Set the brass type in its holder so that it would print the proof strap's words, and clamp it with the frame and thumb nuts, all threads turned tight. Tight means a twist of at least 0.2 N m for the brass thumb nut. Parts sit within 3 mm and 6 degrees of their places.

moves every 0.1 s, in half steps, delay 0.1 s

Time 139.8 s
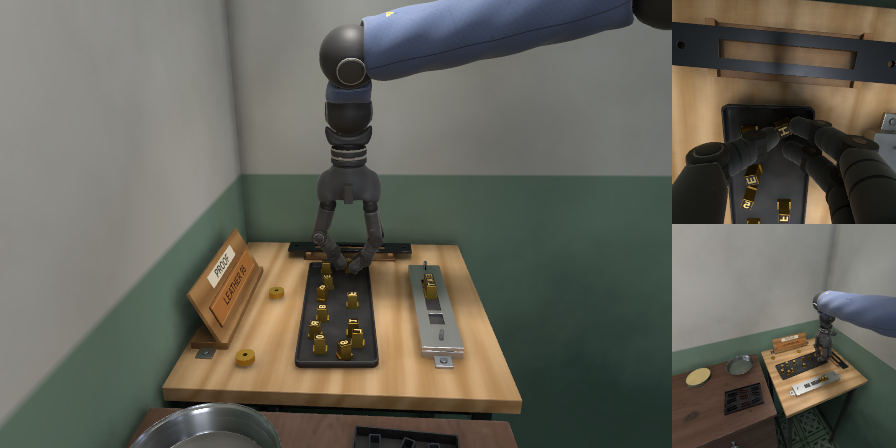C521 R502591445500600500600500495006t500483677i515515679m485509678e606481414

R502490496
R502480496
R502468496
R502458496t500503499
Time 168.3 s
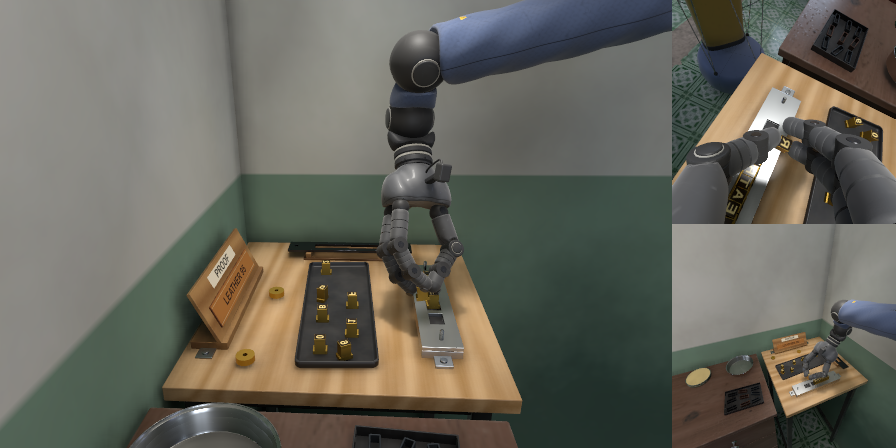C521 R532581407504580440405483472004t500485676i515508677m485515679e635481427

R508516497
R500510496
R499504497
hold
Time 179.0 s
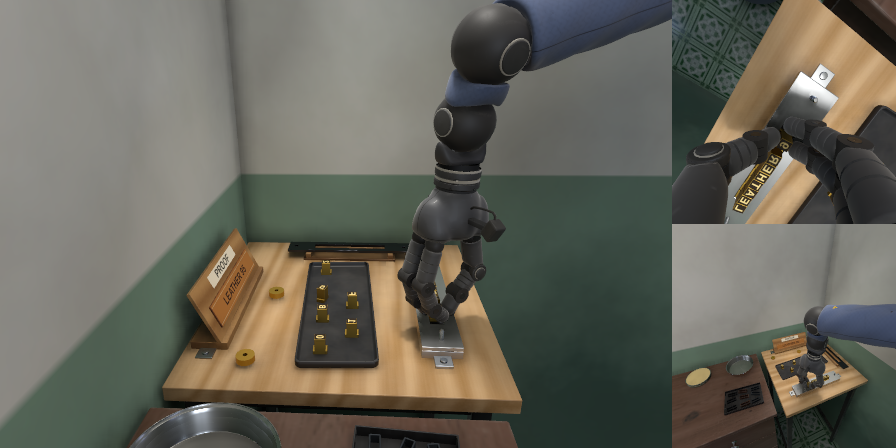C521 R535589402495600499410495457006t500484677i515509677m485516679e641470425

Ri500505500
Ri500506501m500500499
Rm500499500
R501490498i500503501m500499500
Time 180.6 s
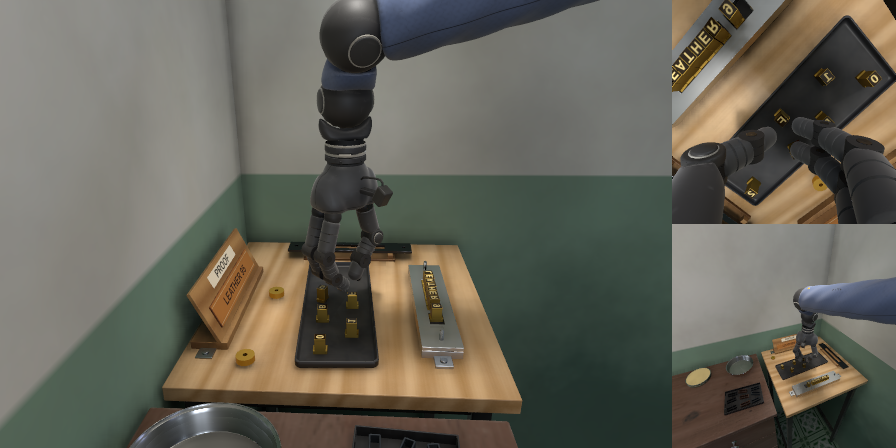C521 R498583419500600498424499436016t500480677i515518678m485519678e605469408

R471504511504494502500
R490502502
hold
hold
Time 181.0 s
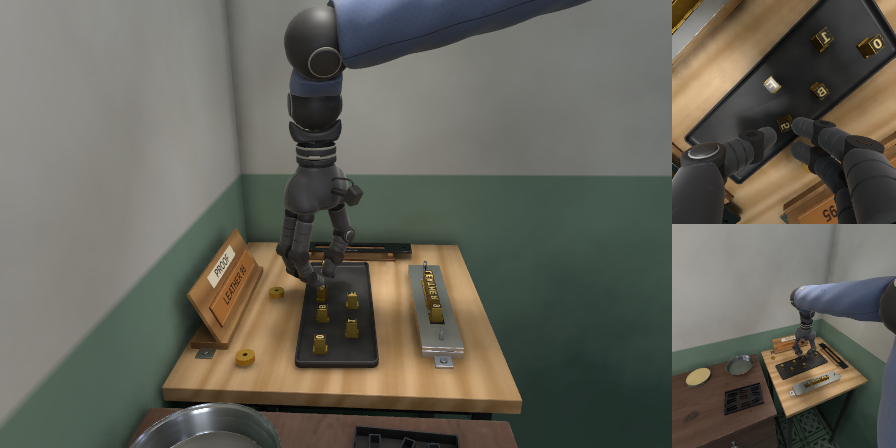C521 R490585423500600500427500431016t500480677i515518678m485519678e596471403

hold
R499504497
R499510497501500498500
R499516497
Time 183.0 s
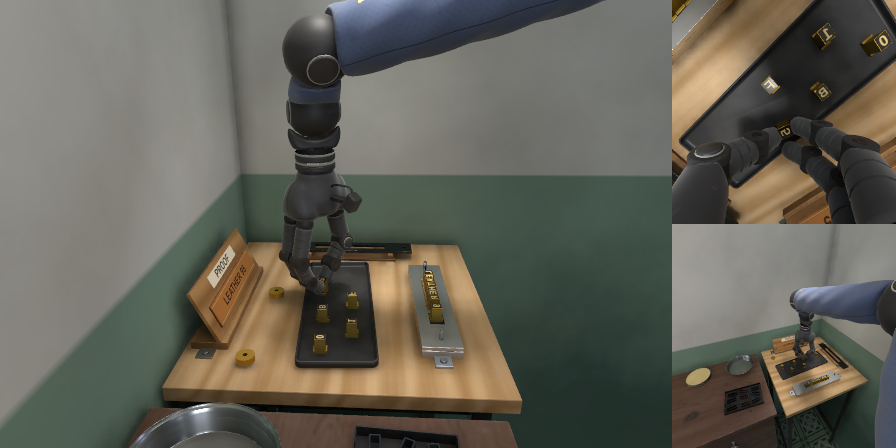C521 R490586423500600500427500431004t500486676i515516679m485509677e596472403

R541480472501452503500
R566488460502422505500
R585492448502400505500
R594496441502390505500e590448525
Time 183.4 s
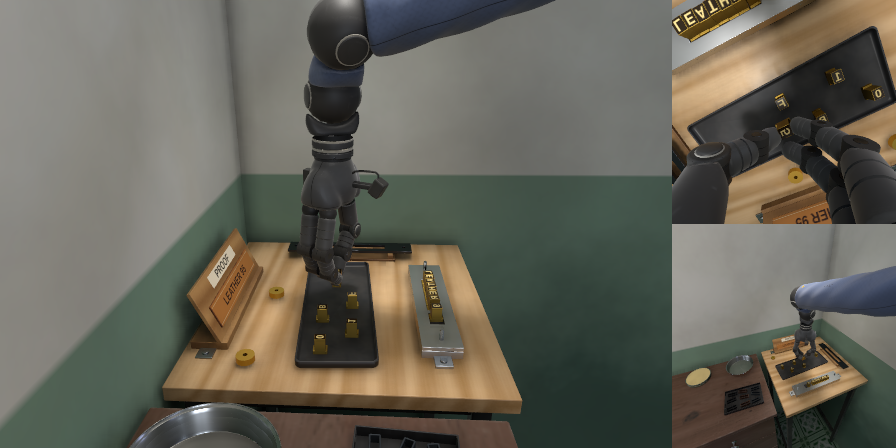C521 R500581417497600501464500407004t500486676i515516678m485509677e611460407

R598496439504386506500e588446518
R598496439506386505500e586448512
R595498440506388505500e584462513
R583498447506402505500e581506534
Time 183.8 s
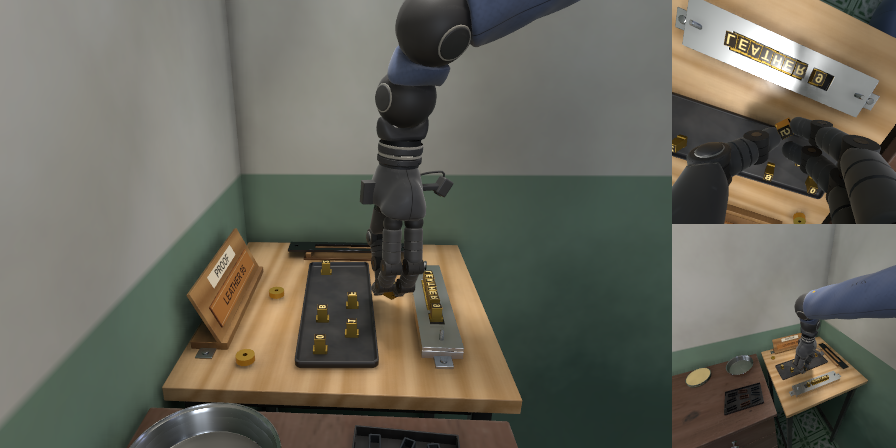C521 R518581406493600502536504407004t500486676i515516678m485509677e626450409

R567500458507420503500e576550556
R542508475504450502500e549556548
R518514488500476500500e519544531
R505514494501492498500e504536520
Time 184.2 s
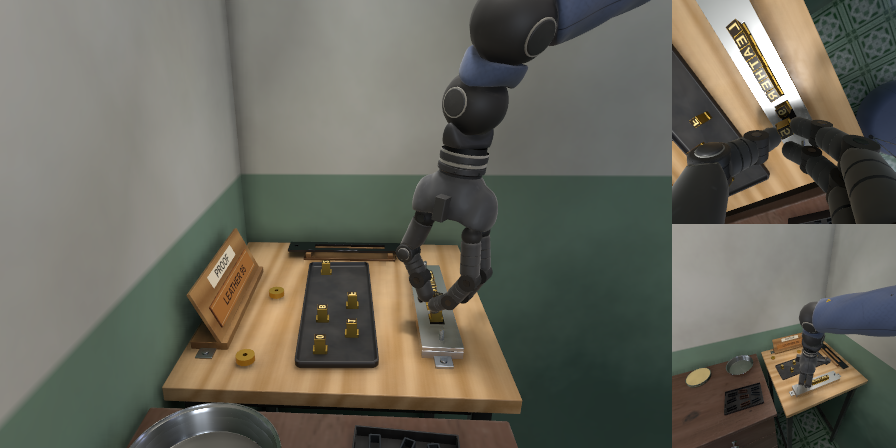C521 R533582398488599501581510442004t500486676i515516678m485509677e641454417

R502510495501498498500e500532515
R500504496e500522511
hold
hold
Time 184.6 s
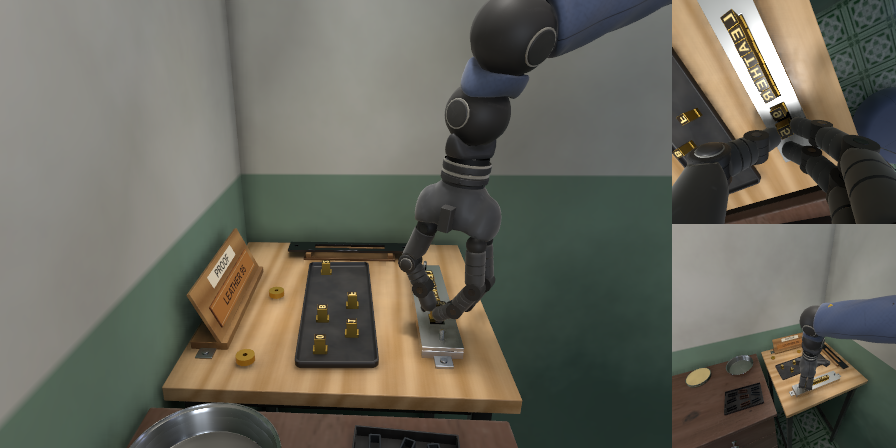C521 R533585397489599501583510446004t500486676i515516678m485509677e642460420

hold
R501498498
R501500503e501514507
R500502504502500501500e501524512
R500502504e502528514
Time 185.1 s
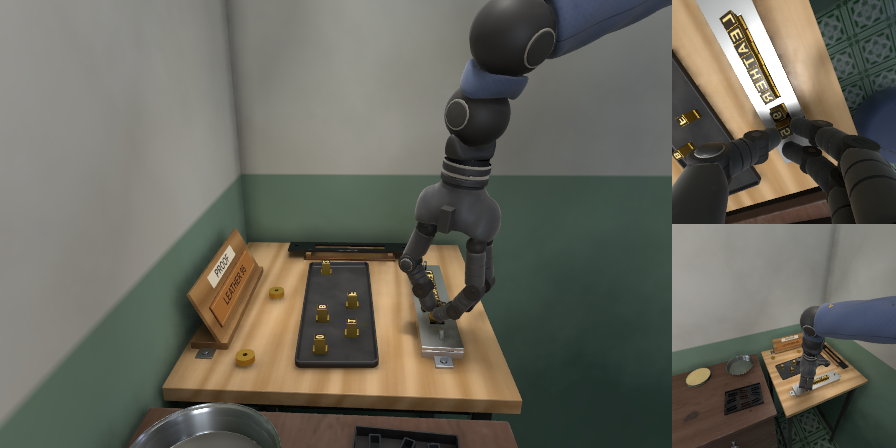C521 R533585397489599501583509446004t500486676i515516678m485509677e642461421

R499502502502502501500e501528513
R500502500e499520508
R501504498
R503502497
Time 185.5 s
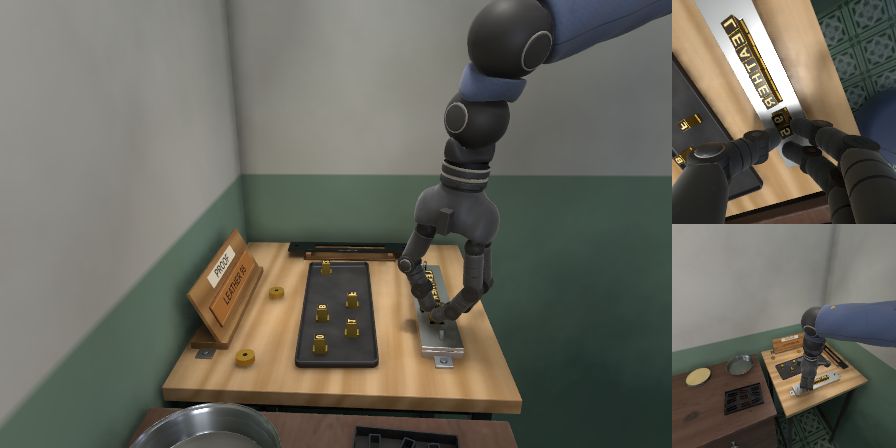C521 R533586399489599502583510445004t500486676i515516678m485509677e642465423

R503502497501500498500
R498502499501500487500
R494504499501500478500
R491504496498500479500t500502500i500494498
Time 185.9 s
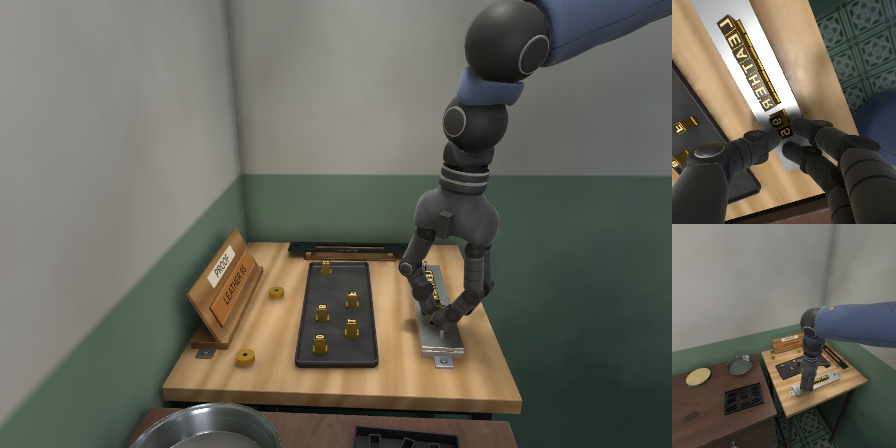C521 R533587399492600502583508445004t500486676i515516678m485509677e639465422

R493502497498500484500i500495498
hold
hold
Rt500502499
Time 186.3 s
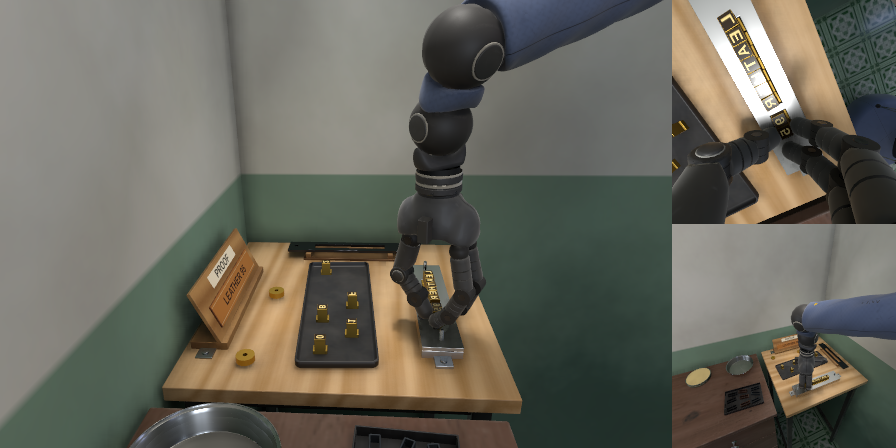C521 R532589399504600501583497445004t500485677i515516678m485509677e630464418

hold
R499498497i500496499
Rt500501500i500499500
Rt500499500i500501500m500501500
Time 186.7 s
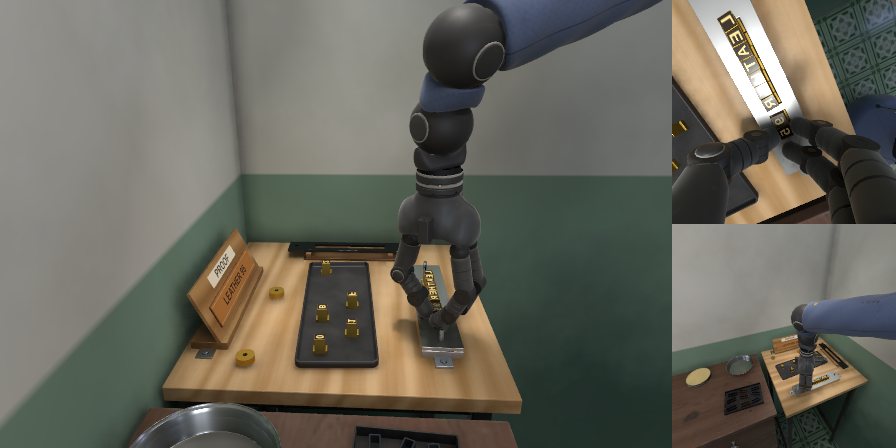C521 R532589399504600501583498445005t500485677i515516678m485509677e629464418

Rt500498500i500502500m500503500
Rt500496500i500503500m500504500
Rt500495500i500504500m500505500
Rm500506500
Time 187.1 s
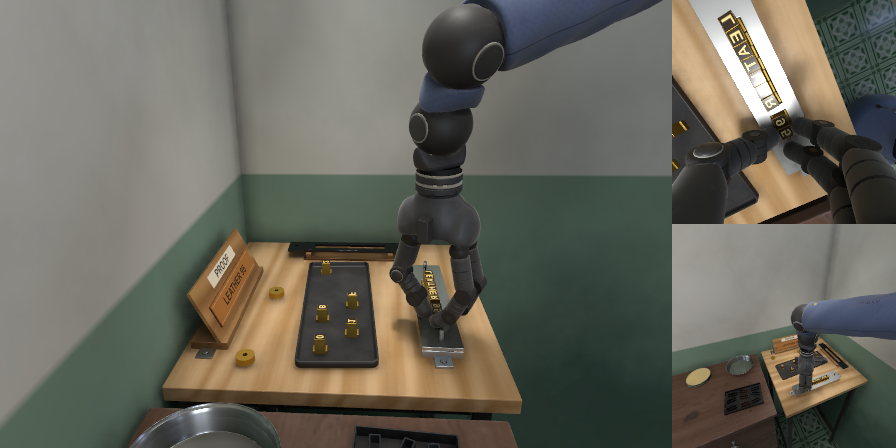C521 R532589399504600501583498445009t500483677i515518679m485511677e629464418

Rt500498500i500499500m500506501
R502494496
R501478498
R498464504500502500500i500499499
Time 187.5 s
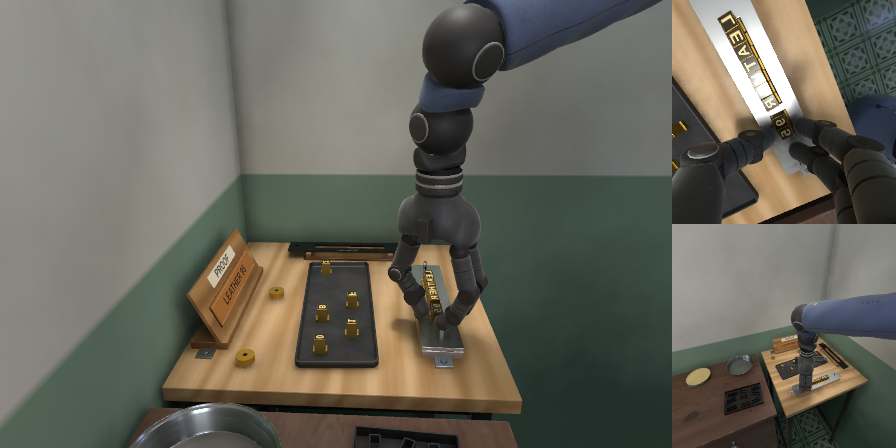C521 R532588399504600501583498445016t500479677i515519679m485518678e630463418

R488466521502516501500t500501500
R479480543502532501500
R463492578502544501500e482518501
R453498606501550503500e471524500
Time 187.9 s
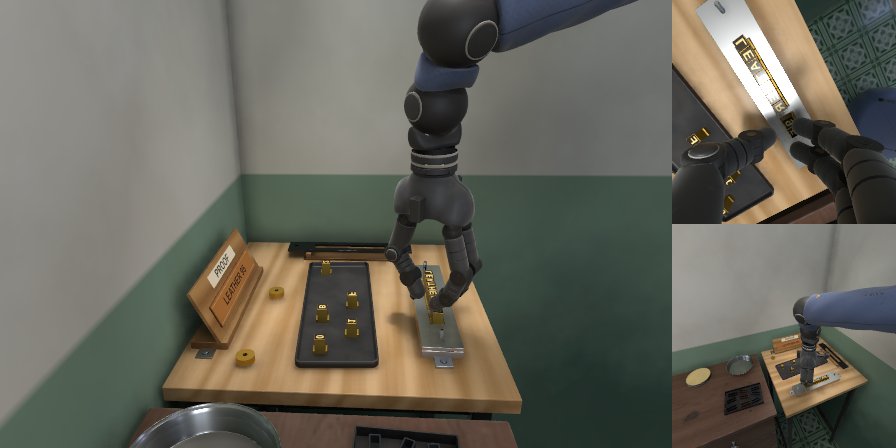C521 R530583404503600501576498436016t500480677i515518678m485518678e630462418

R445498622501554503500e461532498
R442498630501556503500e450538495
R441498631503554503500
R442496630503554503500
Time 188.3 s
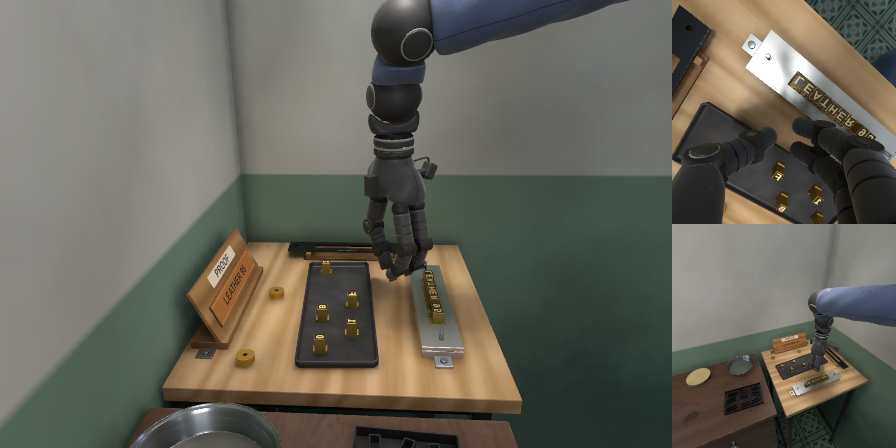C521 R518583429502600499546498411015t500480677i515518678m485518678e622468417

R445496622504554502500
R451498610504552502500
R462504579505544502500
R478510549505534502500
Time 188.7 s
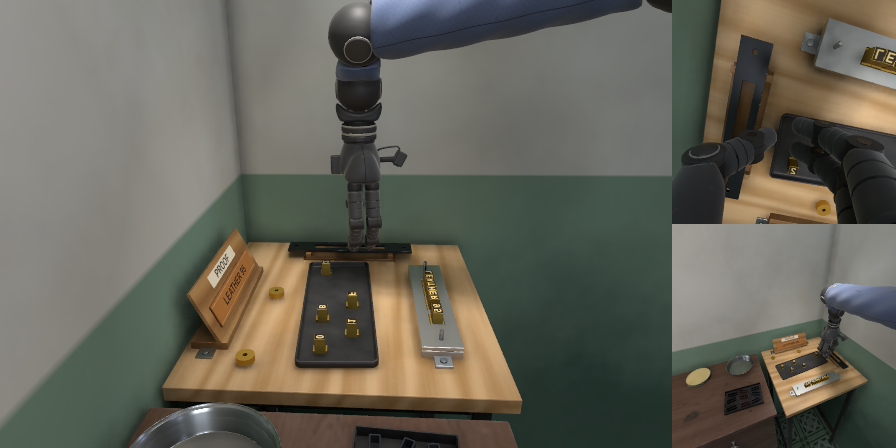C521 R506583455501600498508498400015t500480677i515518678m485518678e606478412

R491510520504518502500
R500508504
hold
hold
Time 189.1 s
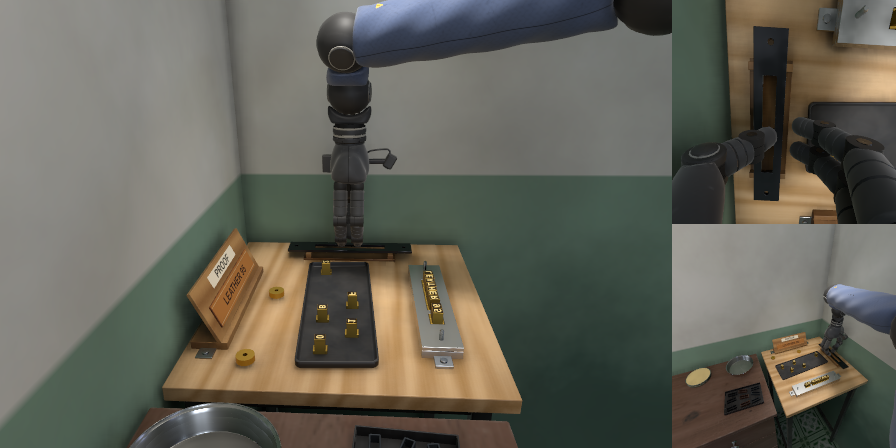C521 R503585462500600500493500400015t500480677i515518678m485518678e601483411

hold
hold
R498504499
R497510501
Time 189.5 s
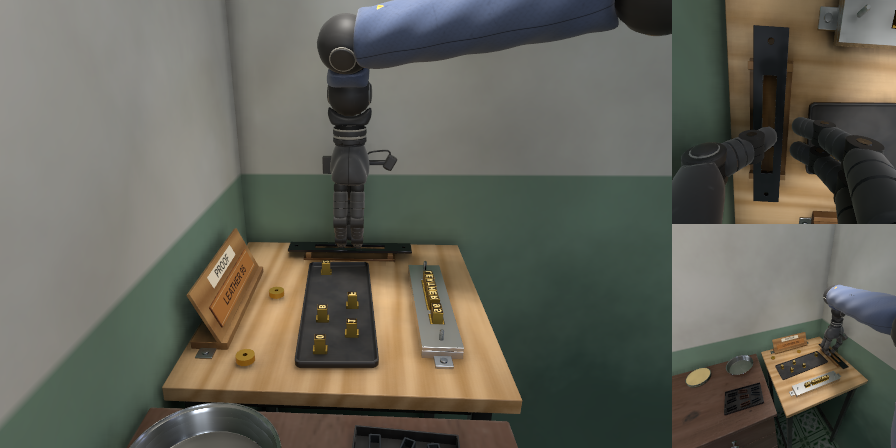C521 R503586462500600500493500400015t500480677i515518678m485518678e601483411

R498518499
R499520497
R500514496
R501506492
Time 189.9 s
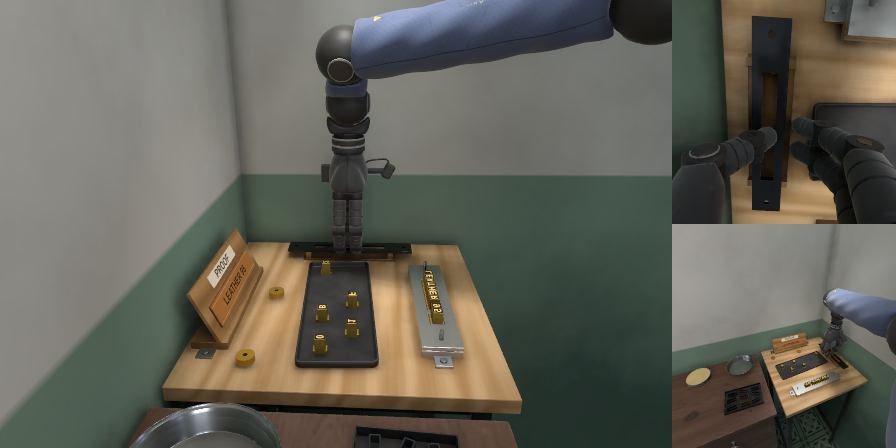C521 R502590462500600500493500400015t500481677i515518678m485518678e600486411

R502502486t500499500
R501500478
R499500473e493502497
R499500473
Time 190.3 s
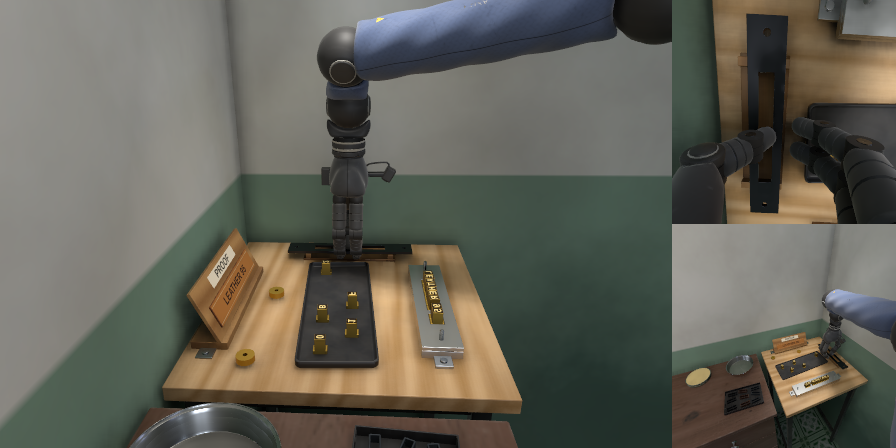C521 R502591459500600500493500400017t500479677i515518678m485518678e601485412

R500496480
R501492487
R501484494
R500478496
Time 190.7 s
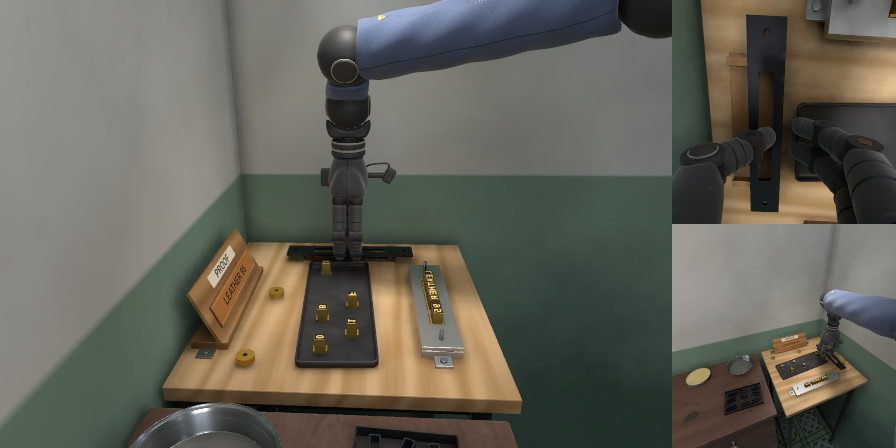C521 R502590457500600500493500400017t500479677i515518678m485518678e602484412

R500482496
hold
R502496496
hold
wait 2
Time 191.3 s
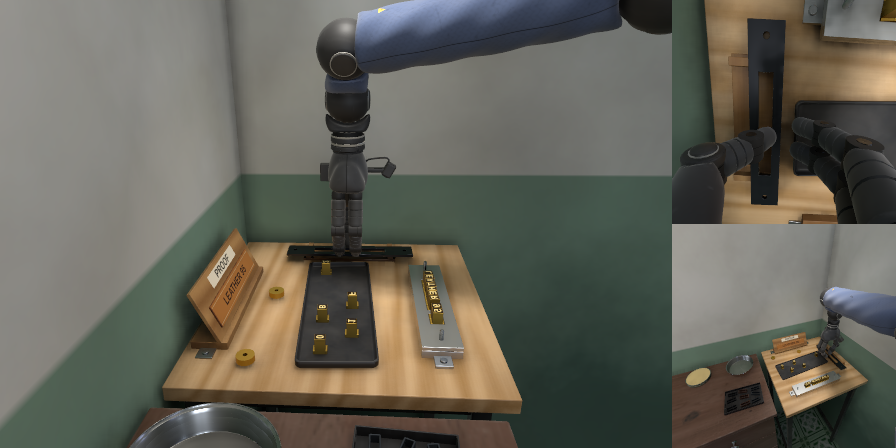C521 R502588457500600500493500400016t500480677i515518678m485518678e602482412

hold
R502494496
hold
R502496496
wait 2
R503490503t500492500i500509500m500509500
R502482510t500485500i500516500m500516500
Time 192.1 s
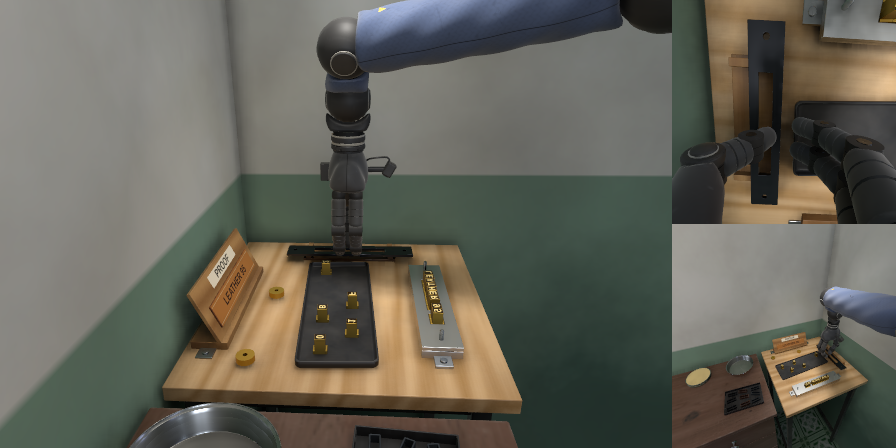C521 R502587457500600500493500400016t500480677i515518678m485518678e602482412

R501484512
R500492509
R502498505
hold
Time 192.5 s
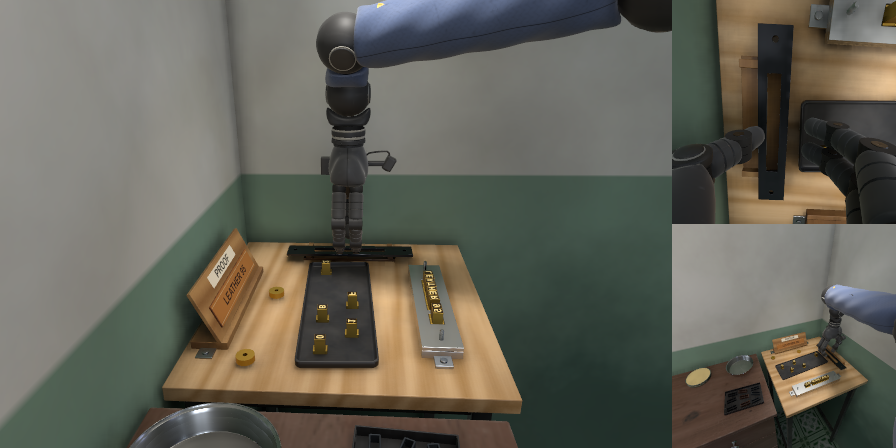C521 R502585460500600500493500400046t500465677i515533678m485533678e601482411

hold
hold
R502496505500498500500
R504500511
